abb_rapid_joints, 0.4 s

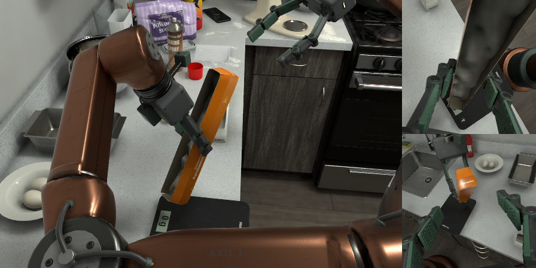R joints 56 47 -25 104 -85 71 -25, 529 -7 373, 20 80 -57, 98 -19 9, 96. L joints 56 59 -41 89 -80 88 -52, 545 177 206, -4 -45 -89, -100 0 5, 47. Torso joints 511. Camera 53 567 739, 60 -49 -64, -63 -78 1
T_ROB_R: MoveAbsJ [56.0,47.2,-24.6,104.2,-84.7,71.5,-25.4], vmax, fine, tool0;
T_ROB_R: g_MoveTo 96.0;
T_ROB_L: MoveAbsJ [55.8,59.2,-41.0,89.1,-79.6,87.5,-52.3], vmax, fine, tool0;
T_ROB_L: g_MoveTo 47.0;
Set_torso [510.8];

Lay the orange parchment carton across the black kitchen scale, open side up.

T_ROB_R: MoveAbsJ [46.9,57.2,-14.7,105.5,-74.1,76.2,-34.2], vmax, fine, tool0;
T_ROB_L: MoveAbsJ [62.1,57.9,-49.4,93.1,-87.8,94.7,-31.5], vmax, fine, tool0;
T_ROB_L: g_MoveTo 43.5;
